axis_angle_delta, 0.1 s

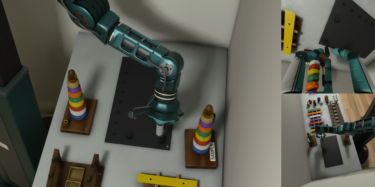R 46 -509 128, 17 5 -98, 95 27 17, 29, tips 0 -23 152, 19 11 153, -20 12 153. Base. Camera -667 -820 1332, 52 28 -81, 49 -87 1

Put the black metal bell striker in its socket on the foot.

position: 0.0 0.0 -1.2; rotation: -0.96 0.28 -0.02 0.1; gripper: 2.0; thumb: 0.0 0.5 0.0; index: -0.5 -0.3 0.0; middle: 0.5 -0.3 0.0
base: 0.0 0.0 0.0
